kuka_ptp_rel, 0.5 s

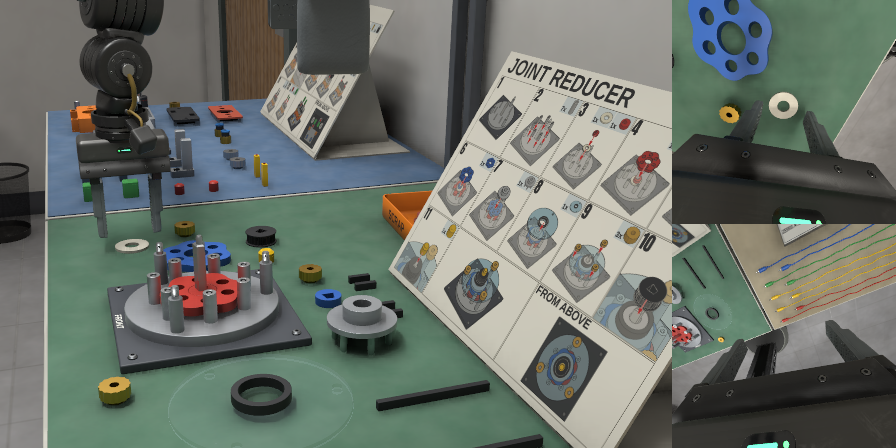R joints 143 32 -131 90 -84 42 134, 517 -350 370, 0 0 -100, 0 -100 0, 110. L joints 103 61 -125 131 -67 -10 76, 364 381 33, 0 0 -100, -98 -17 0, 57. Torso joints 745. Base. Camera 481 -652 398, 14 93 -34, 99 -15 1

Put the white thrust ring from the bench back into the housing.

L: PTP_REL {A1 -2.92, A2 -0.46, A3 -0.18, A4 -1.62, A5 1.79, A6 -2.07, A7 -1.38}
